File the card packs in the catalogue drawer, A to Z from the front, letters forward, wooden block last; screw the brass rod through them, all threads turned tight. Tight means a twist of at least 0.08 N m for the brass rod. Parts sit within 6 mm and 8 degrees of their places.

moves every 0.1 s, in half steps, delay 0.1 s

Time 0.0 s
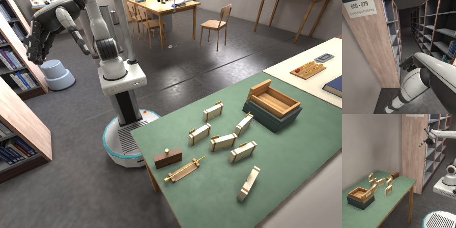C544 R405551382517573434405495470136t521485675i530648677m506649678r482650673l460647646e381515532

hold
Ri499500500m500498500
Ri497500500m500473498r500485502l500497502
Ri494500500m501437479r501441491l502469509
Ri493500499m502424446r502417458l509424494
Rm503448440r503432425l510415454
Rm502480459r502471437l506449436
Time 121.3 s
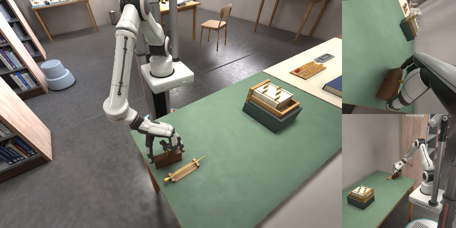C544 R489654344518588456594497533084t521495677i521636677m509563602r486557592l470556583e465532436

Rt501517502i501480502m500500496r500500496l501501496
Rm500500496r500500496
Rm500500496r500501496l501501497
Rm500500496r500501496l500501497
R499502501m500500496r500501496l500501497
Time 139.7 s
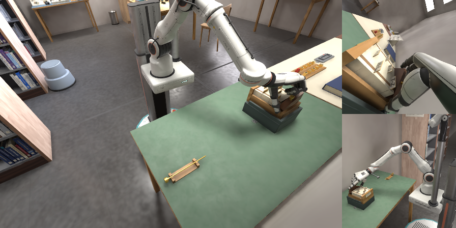C544 R638630399553582478579462547096t522488676i522649676m509562606r486557594l469556584e520529454

hold
Rt500503501i500499500
Rt499505502i499495502
Rt499504501i499494502
Rt500502500i500490501
Rt500501500
Rt500505501i500499500
Rt501510503i500499502m500500497r500501497l501500498
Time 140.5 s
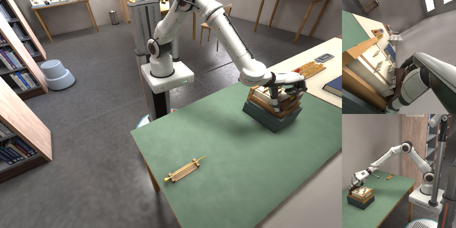C544 R638630399553582478579462547090t521489676i521638678m509562605r486557594l469556584e520529454

Rt501508502i500497502m500500496r500500496l501500497
Rt500510501i500492501m500500495r500500496l501501496
Rt500509501m500500496r500501497
Rr500501497
Rt502509502m500500498l500500499
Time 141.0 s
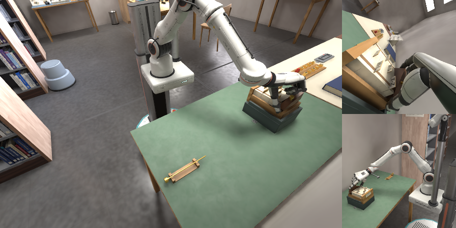C544 R638630399552582478579462547087t520491676i522638678m509562600r486557589l470557580e520529454

Rt502510502i500493501m500500498r500501498l500500498
Rt502511502i500492501m500500497r500501498
Rt502513502i500491502r499501497l500501498
Rt502514502i500489502m500501497l500501498
Rt502515502i500488502r500501497l500501498
Rt502515502i500487502m500501497l501500498
Rt503516503i500486502r500501498l501500498
Rt503517503i500485502m500500498r499501498l501501498
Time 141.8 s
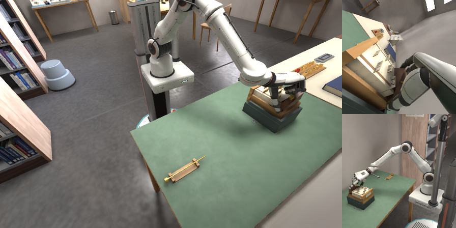C544 R638630399552582478580462548086t520493676i522637679m509563593r486560583l469558575e520529454

Rt503519503i500484502m500500498r499501498l500501498
hold
R497498503497498500500i500484502m500501498r500501498
R499496504493494502500
R500490506490496505500
R503484508488500510500
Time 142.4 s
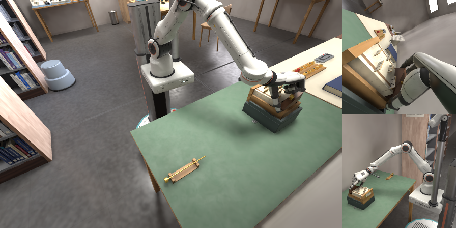C544 R638630399551583476579466551086t522493677i521637679m509564590r486561580l469559573e520529454

R505482513485500516500
R508482515481500521500
R508482512482502522500t499518502m500500499r500501499l500501499
R507482510484502523500
R506484505487500520500
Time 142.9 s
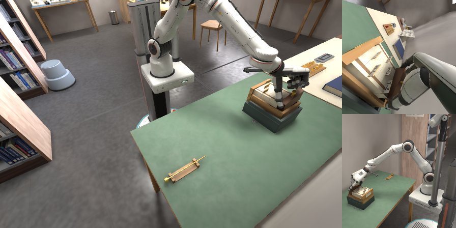C544 R640627401536586463583487554086t522494677i521637678m509564589r486561580l469560572e521525461

R503488506489500517500
R500492503492500512500
R499492501
R496494502499500501500
hold
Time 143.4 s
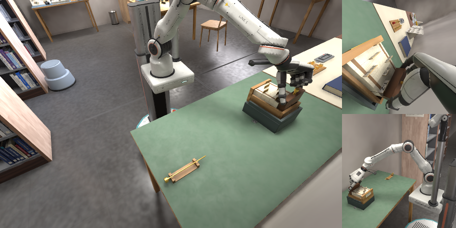C544 R640625401527586457584501554085t522494677i521637678m509564589r486561579l468560572e522525464

hold
hold
R493498499497500500500
R489500498
R489500498
R490500496499500501500
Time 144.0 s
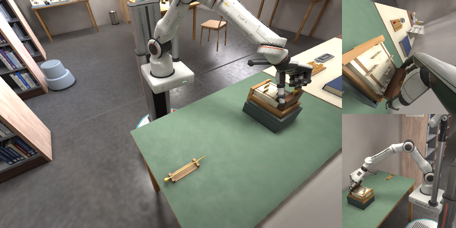C544 R639626401526586456584502554085t522494677i521637678m509564589r486561579l468560572e522524464

R496506499
R499516501497500503500
R502524504496500507500t499515502
R503524506496500507500
R499514504
